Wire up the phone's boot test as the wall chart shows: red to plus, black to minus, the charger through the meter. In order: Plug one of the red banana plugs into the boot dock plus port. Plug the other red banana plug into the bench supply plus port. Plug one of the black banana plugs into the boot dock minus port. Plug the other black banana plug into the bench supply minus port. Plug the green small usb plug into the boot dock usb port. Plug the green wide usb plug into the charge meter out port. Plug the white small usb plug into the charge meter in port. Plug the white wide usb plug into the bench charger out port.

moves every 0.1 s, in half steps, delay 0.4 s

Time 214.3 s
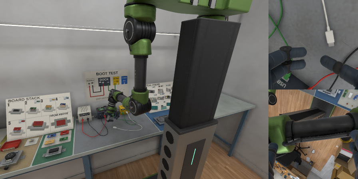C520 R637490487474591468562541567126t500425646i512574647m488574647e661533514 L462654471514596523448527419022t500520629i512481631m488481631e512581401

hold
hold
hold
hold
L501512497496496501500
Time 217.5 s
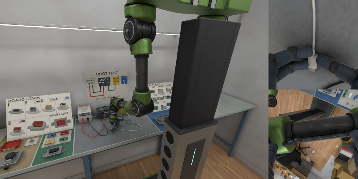C520 R637490487474591468562541567126t500425646i512574647m488574647e661533514 L464667465508597521464523410007t500512629i512490631m488486630e512581401

hold
L498494501t500495498i500506496m500506497
L497486503
L493470511t500494497i500507495m500507496
L492456518
L492446524i500508494m500509495
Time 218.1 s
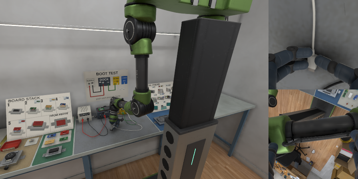C520 R637490487474591468562541567126t500425646i512574647m488574647e661533514 L464667465508597521464523410006t500511628i512490631m488486631e512581401

L498440530500502500500
L516442545501512497500t500494498i500509494m500510495
L539450561501522497500
L560464572503532497500
L575476579503536497500i500510493m500510493
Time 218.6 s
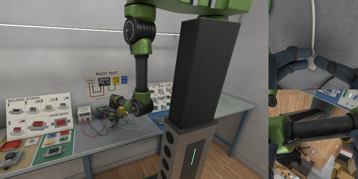C520 R637490487474591468562541567126t500425646i512574647m488574647e661533514 L463660469508597521464523410004t500510627i512490631m488486631e511581402

L586488580503540497500
L590496578502542495500
L592498578502542495500
L591500576502542495500
L591498576504542494500
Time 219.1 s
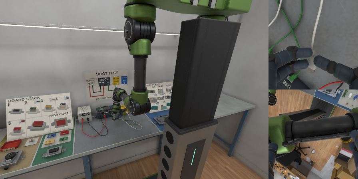C520 R637490487474591468562541567126t500425646i512574647m488574647e661533514 L473652482512597520449524417004t500509627i512490631m488486632e507581406

L591498576504542494500
L592498578502542495500m500511492
L592500578502542495500
L590506580502542495500
L585514578502540495500t500495499
